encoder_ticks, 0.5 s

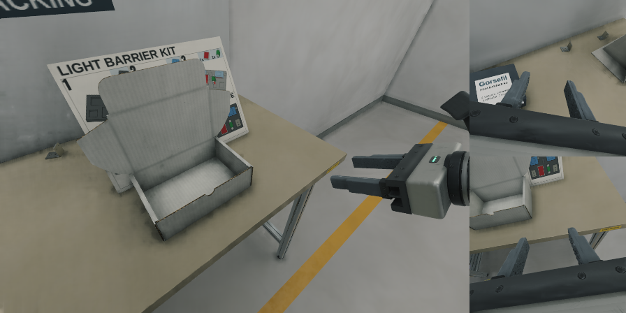R joints 28 67 -21 141 -107 57 11, 388 -140 148, 53 62 -57, 76 -65 0, 63. L joints -42 44 102 89 -86 92 -43, 165 676 182, 84 7 -53, 8 -100 0, 56. Torso joints 365. Base. Head 10 42. Camera 122 15 394, 73 13 -67, 17 -98 0
2364,2806,1805,3654,833,2695,2173,63,1574,2549,3205,3064,1069,3099,1555,56,365,0,0,2048,2162,2526

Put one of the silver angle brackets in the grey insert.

2365,2806,1804,3654,832,2696,2174,63,1574,2548,3205,3064,1069,3099,1555,56,365,0,0,1881,2161,2526
